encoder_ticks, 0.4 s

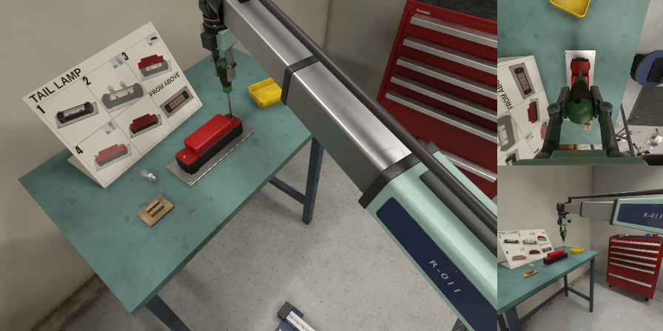R joints 16 100 199 199 0 -100 -110, 860 -239 222, 0 0 -100, -100 -6 0, 32. Torso joints 667. Base. Camera 298 238 733, 46 -43 -78, -74 -67 -7
2235,3189,199,199,2049,907,801,32,667,0,0,2048

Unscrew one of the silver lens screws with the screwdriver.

2235,3189,199,199,2049,908,1459,18,667,0,0,2048
